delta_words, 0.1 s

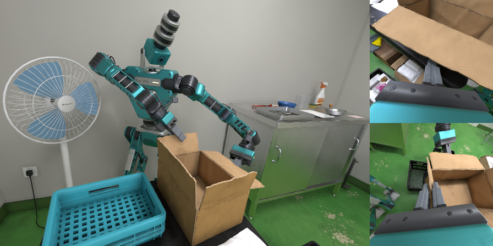R 10 292 679, 70 71 6, 45 -37 -81, 12. L 231 406 627, -55 50 -67, -78 0 63, 0. Camera 481, 3 32 95, 100 -9 0

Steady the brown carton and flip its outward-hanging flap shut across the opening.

R right 0 tipaway 0 close 4 L left 5 down 2 near 3 open 1
